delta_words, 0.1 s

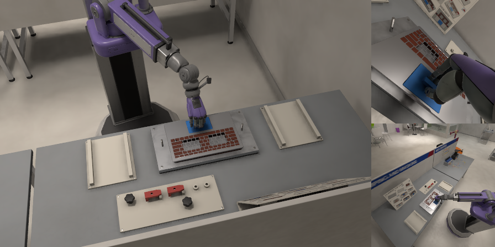R 12 1222 1039, -4 100 3, 31 4 -95, 16, tips 15 31 122, 21 63 123, 3 62 123, -12 60 120, -28 59 108. Base. Camera 1283, -3 76 65, 100 4 0

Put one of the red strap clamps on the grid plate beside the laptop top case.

R right 0 open 8t500496500i500504500m500506500r500508500l499510500 B500500500
